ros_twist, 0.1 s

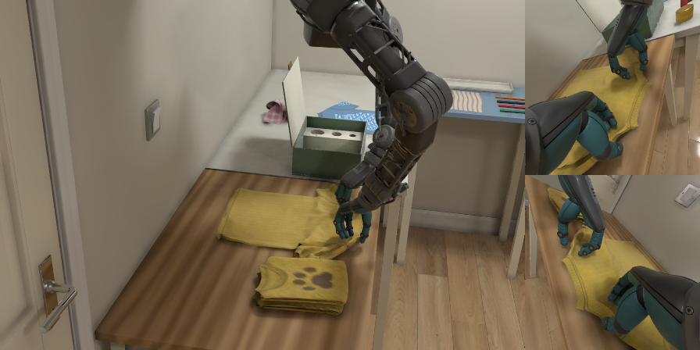R -83 -71 22, 0 0 -100, 84 54 0, 30, tips 15 24 124, 21 69 125, 4 69 125, -12 70 122. L -91 97 24, -5 5 -100, -74 67 7, 31, tips 15 -24 124, 21 -69 125, 4 -70 125, -12 -70 122. Base. Camera -73 1683 965, 14 -89 -44, -99 -16 2

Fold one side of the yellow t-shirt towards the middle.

right_twist: {linear: {x: 0.000, y: 0.000, z: 0.000}, angular: {x: 0.00, y: 0.00, z: 0.00}}
right_gripper: {position: 0.030}
right_thumb: {thumb_x: 0.000, thumb_y: 0.000, thumb_z: 0.000}
right_index: {index_x: 0.000, index_y: 0.000, index_z: 0.000}
right_middle: {middle_x: 0.000, middle_y: 0.000, middle_z: 0.000}
right_ring: {ring_x: 0.000, ring_y: 0.000, ring_z: 0.000}
left_twist: {linear: {x: 0.000, y: 0.000, z: 0.000}, angular: {x: 0.00, y: 0.00, z: 0.00}}
left_gripper: {position: 0.031}
left_thumb: {thumb_x: 0.000, thumb_y: 0.000, thumb_z: 0.000}
left_index: {index_x: 0.000, index_y: 0.000, index_z: 0.000}
left_middle: {middle_x: 0.000, middle_y: 0.000, middle_z: 0.000}
left_ring: {ring_x: 0.000, ring_y: 0.000, ring_z: 0.000}
cmd_vel: {linear: {x: 0.000, y: 0.000}, angular: {z: 0.00}}
